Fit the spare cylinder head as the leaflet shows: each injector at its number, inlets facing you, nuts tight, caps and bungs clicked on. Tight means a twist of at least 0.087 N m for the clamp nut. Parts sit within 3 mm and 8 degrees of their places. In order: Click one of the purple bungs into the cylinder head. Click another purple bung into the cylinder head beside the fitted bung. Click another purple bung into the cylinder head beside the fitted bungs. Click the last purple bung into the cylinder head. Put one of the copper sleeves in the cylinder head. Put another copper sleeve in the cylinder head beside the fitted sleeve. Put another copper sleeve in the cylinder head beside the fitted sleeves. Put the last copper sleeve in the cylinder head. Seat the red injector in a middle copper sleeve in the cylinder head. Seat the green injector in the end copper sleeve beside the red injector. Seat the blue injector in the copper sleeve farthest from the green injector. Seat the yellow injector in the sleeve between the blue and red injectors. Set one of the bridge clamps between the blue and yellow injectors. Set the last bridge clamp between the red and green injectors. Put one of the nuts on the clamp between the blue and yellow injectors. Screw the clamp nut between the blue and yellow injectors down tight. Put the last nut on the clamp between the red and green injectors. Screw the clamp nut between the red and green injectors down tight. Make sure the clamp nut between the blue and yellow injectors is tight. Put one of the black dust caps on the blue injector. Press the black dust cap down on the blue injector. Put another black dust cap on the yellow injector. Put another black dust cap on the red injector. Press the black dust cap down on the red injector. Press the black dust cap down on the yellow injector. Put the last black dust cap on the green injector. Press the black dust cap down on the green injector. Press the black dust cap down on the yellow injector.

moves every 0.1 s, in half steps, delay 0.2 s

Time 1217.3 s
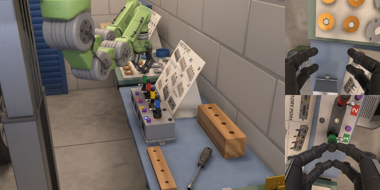C524 R500623601500600500410500457013t519485646i518514646m482507644r482493644e472583532 L489622671500600500596500527056t518536647i518464646m482464647r482537646e453587608

R499510496
R497508497
R497508497
R499506496
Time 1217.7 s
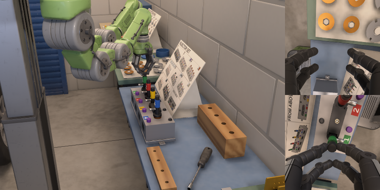C524 R500626601500600500410500457013t519485646i518514646m482507644r482493644e472585532 L488622671500600500596500527056t518536647i518464646m482464647r482537646e453587608

R499504496
R500504498
hold
hold
